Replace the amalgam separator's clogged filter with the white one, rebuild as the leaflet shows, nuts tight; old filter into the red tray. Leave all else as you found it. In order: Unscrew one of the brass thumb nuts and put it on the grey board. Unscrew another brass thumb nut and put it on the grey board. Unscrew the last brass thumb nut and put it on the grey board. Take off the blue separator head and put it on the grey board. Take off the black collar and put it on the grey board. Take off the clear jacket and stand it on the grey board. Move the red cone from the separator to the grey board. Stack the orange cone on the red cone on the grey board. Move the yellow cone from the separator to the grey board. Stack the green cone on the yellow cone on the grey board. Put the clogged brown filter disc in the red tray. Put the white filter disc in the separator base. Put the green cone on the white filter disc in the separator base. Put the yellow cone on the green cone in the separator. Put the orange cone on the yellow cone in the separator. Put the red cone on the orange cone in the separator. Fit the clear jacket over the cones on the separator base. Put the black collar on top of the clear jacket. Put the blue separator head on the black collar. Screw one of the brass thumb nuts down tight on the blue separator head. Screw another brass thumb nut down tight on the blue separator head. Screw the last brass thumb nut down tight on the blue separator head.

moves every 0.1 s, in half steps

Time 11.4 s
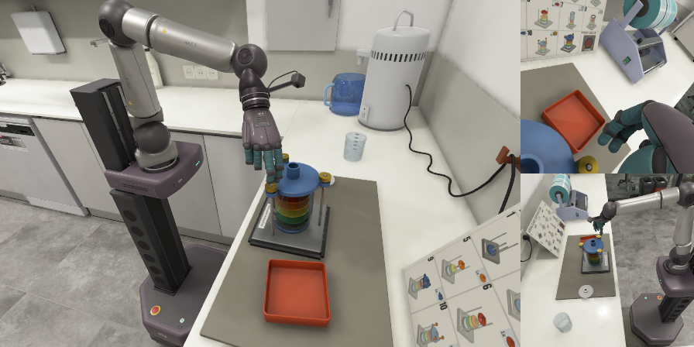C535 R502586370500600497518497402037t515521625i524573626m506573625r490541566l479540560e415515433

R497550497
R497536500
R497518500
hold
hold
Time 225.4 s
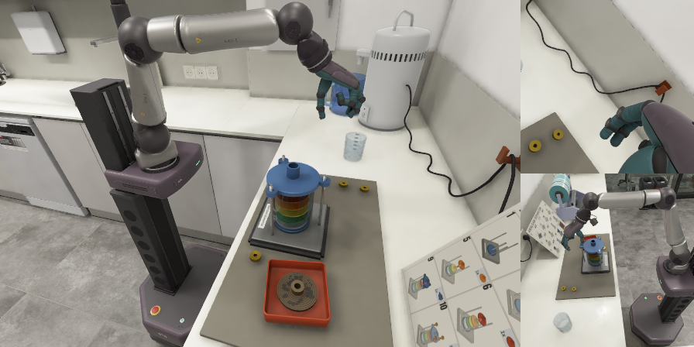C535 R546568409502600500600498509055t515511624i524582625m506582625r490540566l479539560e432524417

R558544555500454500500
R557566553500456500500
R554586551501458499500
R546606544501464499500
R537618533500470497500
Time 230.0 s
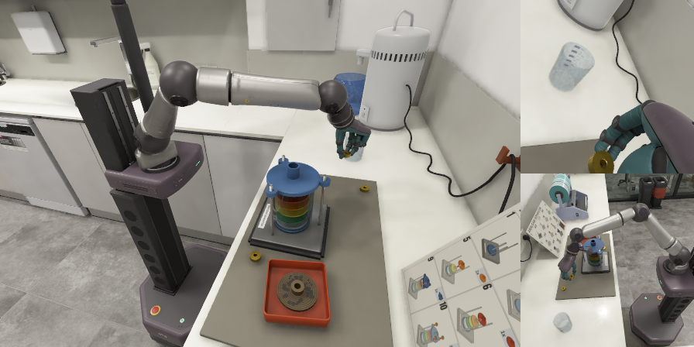C535 R561604424502600501581497559020t515526625i524562626m506562625r490541557l478541552e452543404

R435380471500474500500
R417396464500468500500r499501499
R403410456501462501500
R391430451501458501500
R384448447501454501500e441496464
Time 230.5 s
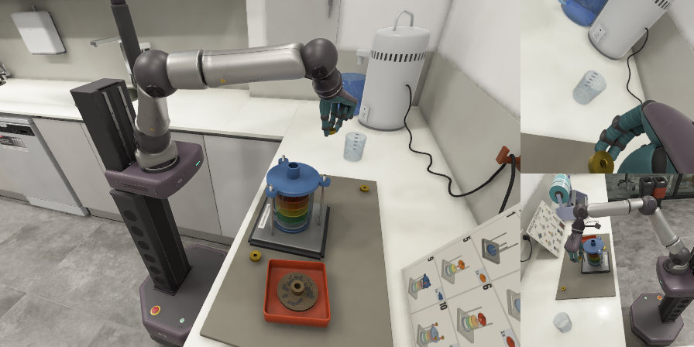C535 R544581416502600502564497577020t515526625i524562626m506562625r490543556l478541551e440537401

R381468445500452500500
R381484445501450501500
R385500449500452503500
R395512455500458503500
R420524466499468501500
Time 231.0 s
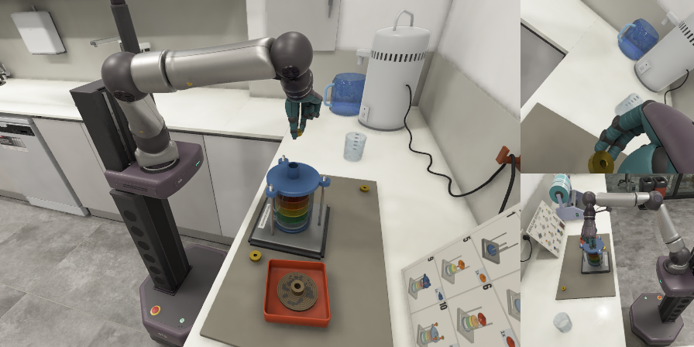C535 R519578405501600502534497594020t515526625i524562626m506562625r490543556l478541551e427537394

R448530478501480501500
R472526489501488501500
hold
hold
hold
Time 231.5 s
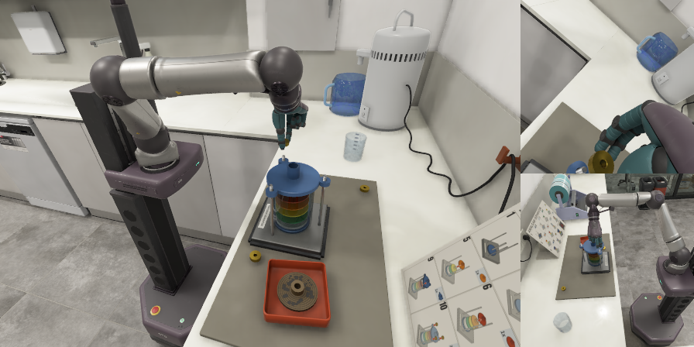C535 R512582401501600503524497597020t515526625i524562626m506562625r490543556l478541551e423538391

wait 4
R499500504
hold
hold
R499498501
hold
R497500500
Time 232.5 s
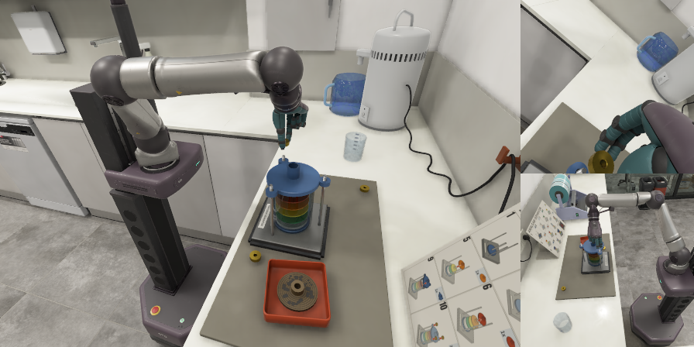C535 R512582402500600503524497597020t515526625i524562626m506562625r490543556l478541551e423538391

R497516500t500515496i499491497
R496534502
R497542503
R497538503
R499528501
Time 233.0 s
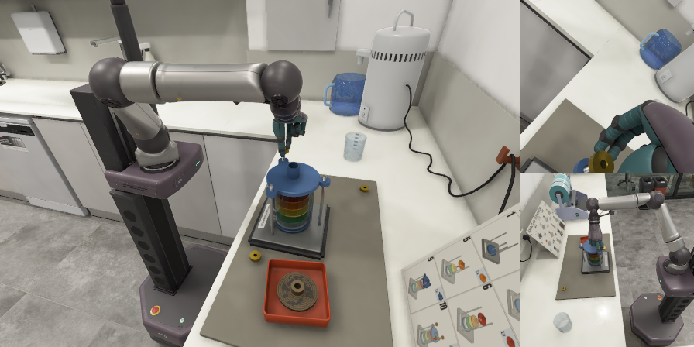C535 R512589402500600503524497597020t514526624i524561625m506562625r490543556l478541551e423539390

R499522501
R499516501
R497514500499506499500
R497510500499536499500
R497504500499570499500
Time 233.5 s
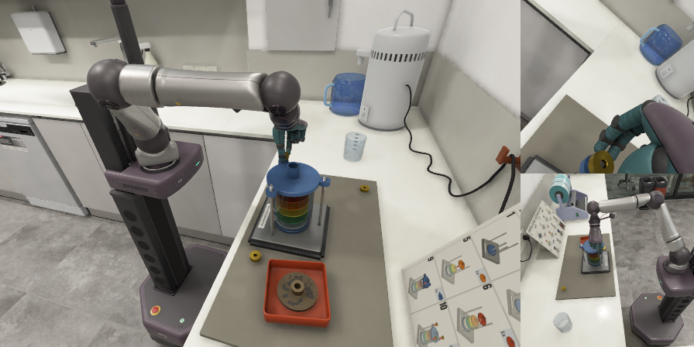C535 R512593402501600503530497595020t514526624i524561625m506562625r490543556l478541551e421538390

R499500499500596500500
R499498499500602500500
R499498499500588500500t503515496
R499498499500568500500
R499500499500542500500
